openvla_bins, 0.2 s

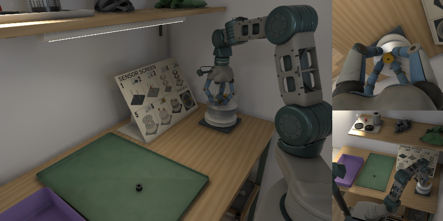R 230 -46 967, 3 89 45, 46 -41 79, 37, tips 0 -29 157, 28 0 157, 0 27 157, -28 0 158. Base. Camera 532, -3 -89 -45

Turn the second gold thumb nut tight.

128 128 128 128 128 128 41 128 134 128 121 128 128 128 121 129 135 128 128 128 128 128
